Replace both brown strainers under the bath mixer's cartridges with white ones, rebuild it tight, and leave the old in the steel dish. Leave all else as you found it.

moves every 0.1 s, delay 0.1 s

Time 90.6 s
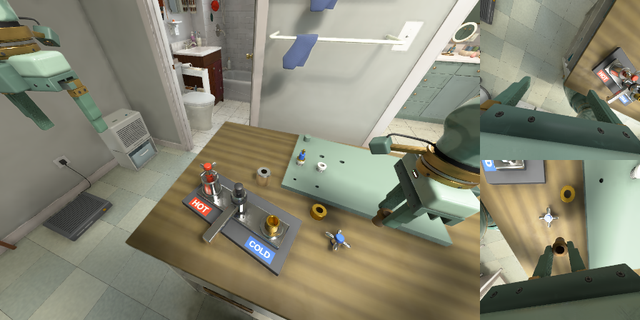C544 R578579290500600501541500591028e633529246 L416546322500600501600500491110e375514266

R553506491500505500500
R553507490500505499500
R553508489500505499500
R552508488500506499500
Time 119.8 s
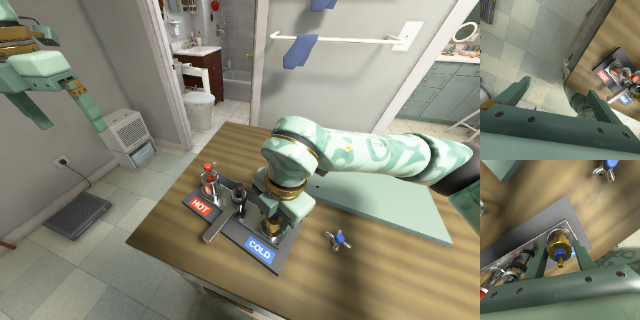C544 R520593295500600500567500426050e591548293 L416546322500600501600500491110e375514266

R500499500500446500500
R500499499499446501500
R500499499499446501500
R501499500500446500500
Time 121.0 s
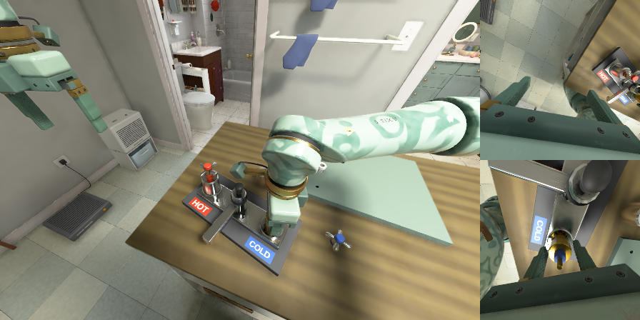C544 R520593295500600500501500600050e592529292 L416546322500600501600500491110e375514266

R500499499499445500500
R500499500500445500500
R500499500500446501500
R500499499499446500500
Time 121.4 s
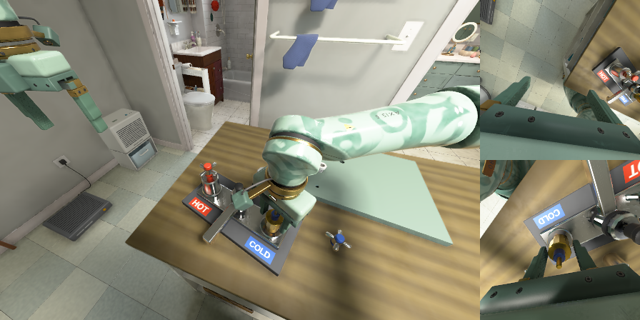C544 R520593295500600500429500570050e591524291 L416546322500600501600500491110e375514266

R501499499499446500500
R500500500500446500500
R500500500500446500500
R500499500500449500500
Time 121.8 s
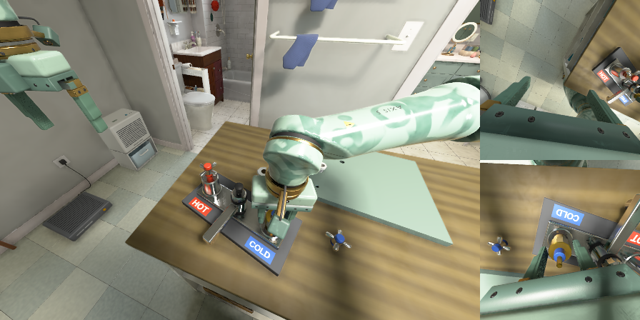C544 R520593295500600500400500498050e590520290 L416546322500600501600500491110e375514266

R500499500499468500500
R500500499499488500500
R500500499500498500500
R501499499501500500460
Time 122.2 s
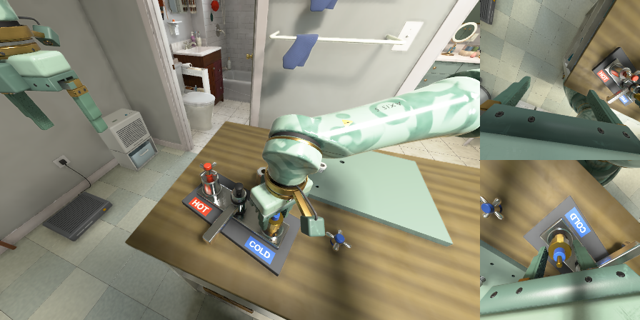C544 R519593295500600500413500451050e590518290 L416546322500600501600500491110e375514266

R501499500500500500460
R500500500500500500460
hold
hold
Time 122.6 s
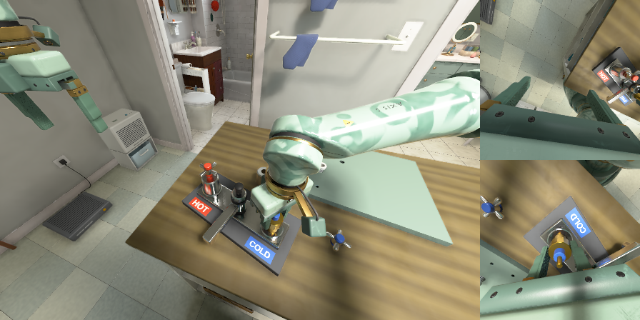C544 R520593295500600500413500451041e590518290 L416546322500600501600500491110e375514266

hold
R500500500500523500500
R500500500500545500500
R500500500501554500500
R500501500501554500500
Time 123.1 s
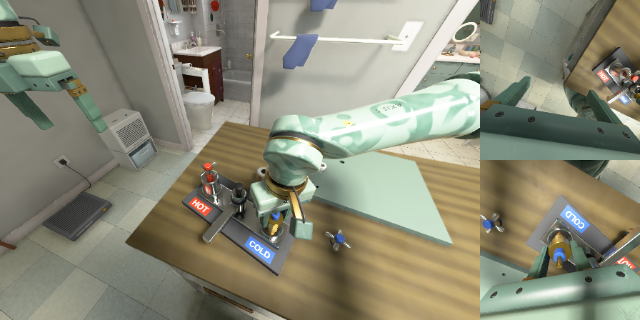C544 R520593295500600500402500481041e590519290 L416546322500600501600500491110e375514266

R500501500501554499500
R500501500501554499500e502513503
R500501500501555499500
R500501500500555500500
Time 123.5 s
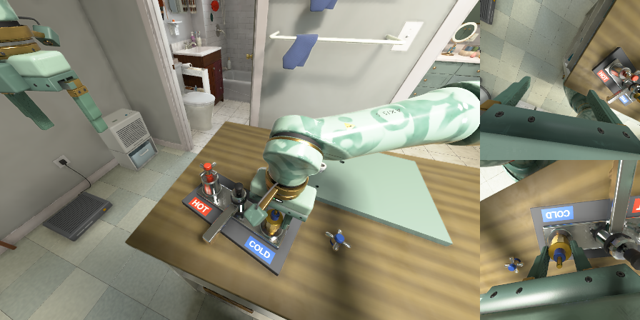C544 R520593295500600500417500556041e591524291 L416546322500600501600500491110e375514266

R500501500500554500500
R500501500501554500500
R499501500501555499500
R499501500501555499500
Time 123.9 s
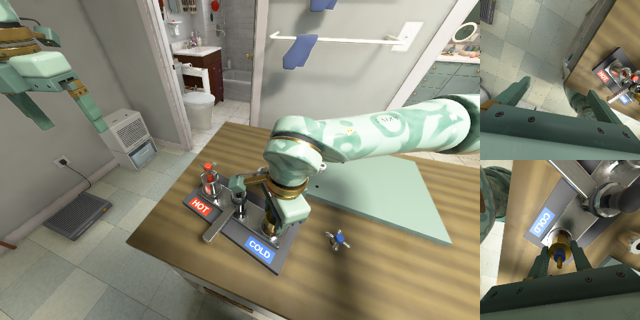C544 R520593295499600500483500598041e592529292 L416547322500600501600500491110e375514266

R499501500501554500500
R499501500501554500500
R499501500501555500500
R499501500501555499500
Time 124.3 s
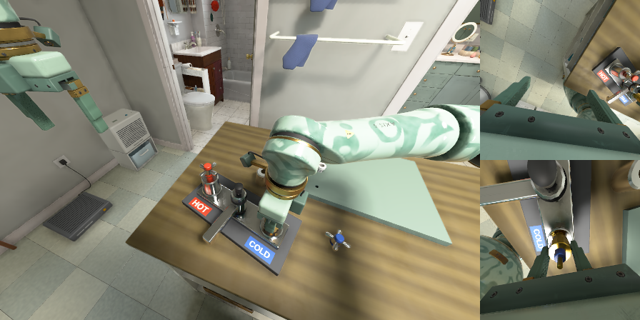C544 R520593295500600499559501581041e592534293 L416547322500600501600500491110e375514266

R499501500501554499500
R499501500502554499500
R499501500502554499500e497518502
R499501500501554499500
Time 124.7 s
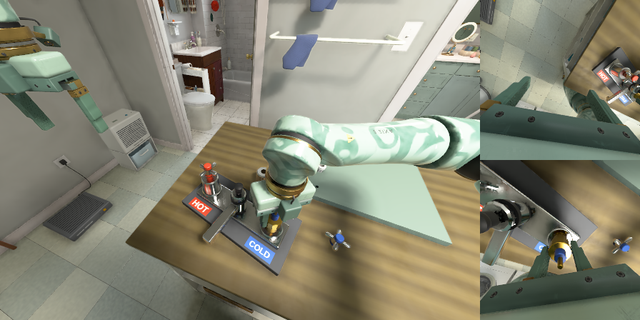C544 R520593295499600500599501514041e593539293 L416547322500600501600500491110e375514266

R499501500500554499500
R499501500500555499500
R499501500500555499500
R499501500500554499500
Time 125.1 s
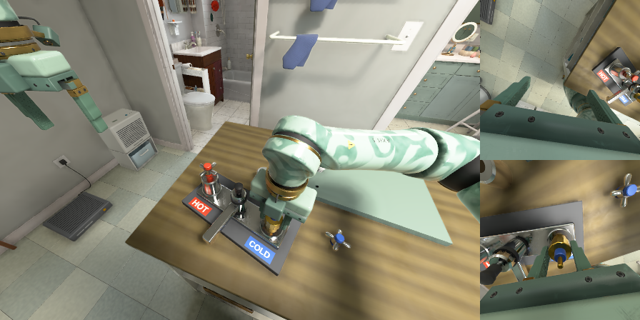C544 R520593295499600500579501439041e592547293 L416546322500600501600500491110e375514266

R499501500500554499500
R499501500500551499510
R499501500500532500509
R499501499500508500500
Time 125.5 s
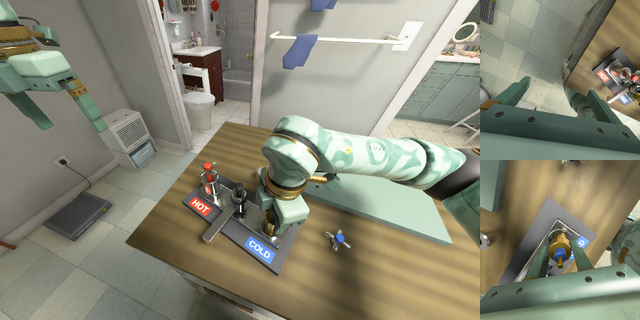C544 R520593295500600500513500401051e591553293 L416546322500600501600500491110e375514266

R500499499500480500500
R500499499500458500500
R500499500500447500500
R500499500499445500500
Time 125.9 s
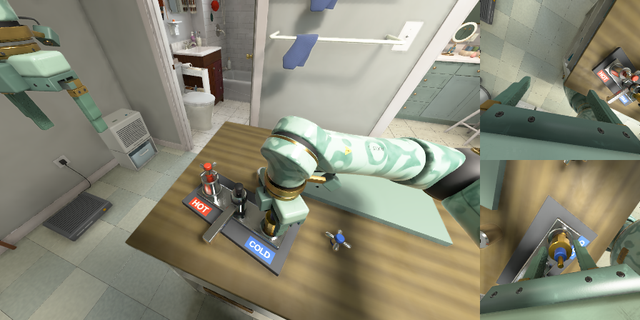C544 R520593295500600500533500405051e591551293 L416546322500600501600500491110e375514266

R501499499499446500500e502486500
R501500499500446500500
R500500499500446500500
R500499500499446500500
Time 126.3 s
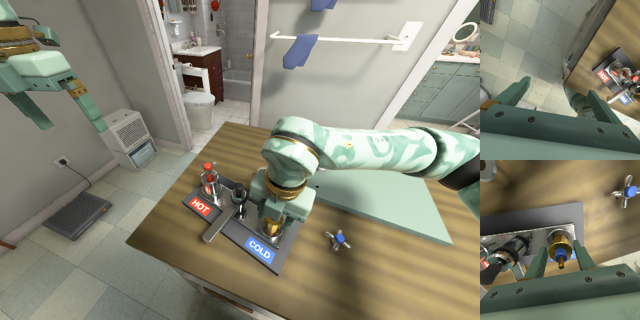C544 R520593295500600500591500458050e592544293 L416546322500600501600500491110e375514266

R500499500499446500500
R500499500499446501500
R500499500500446501500
R501499500500446500500
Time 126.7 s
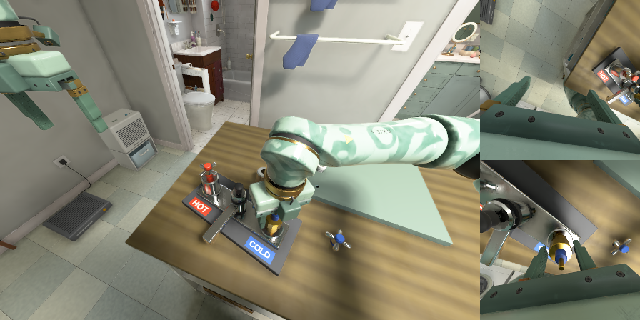C544 R519593295500600500594500535050e592538293 L416546322500600501600500491110e375514266

R501499499500446500500
R500500499499445500500
R500500499499446500500
R500499500499446500500
